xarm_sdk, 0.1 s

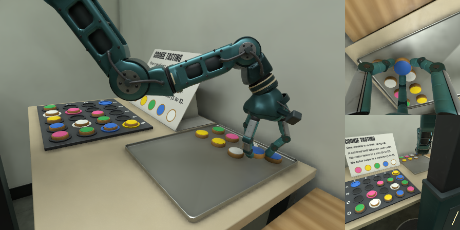R 522 -267 51, 0 0 -100, -66 76 0, 40, tips 0 -28 152, 25 14 152, -24 14 152. Base. Camera 91 -558 296, 48 81 -33, 87 -49 5
arm.set_servo_cartesian([521.5, -266.7, 51.4, -180.0, 0.0, -139.0])
arm.set_gripper_position(229)
arm.move_thumb(0.0, -28.4, 151.7)
arm.move_index(24.6, 14.2, 151.9)
arm.move_middle(-24.1, 13.9, 151.6)
base.move(0.0, 0.0, 0.0)

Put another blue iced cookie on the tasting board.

arm.set_servo_cartesian([502.0, -236.9, 58.3, -180.0, 0.0, -136.5])
arm.set_gripper_position(145)
arm.move_thumb(0.0, -21.6, 149.3)
arm.move_index(15.0, 8.0, 148.4)
arm.move_middle(-14.6, 8.8, 148.3)
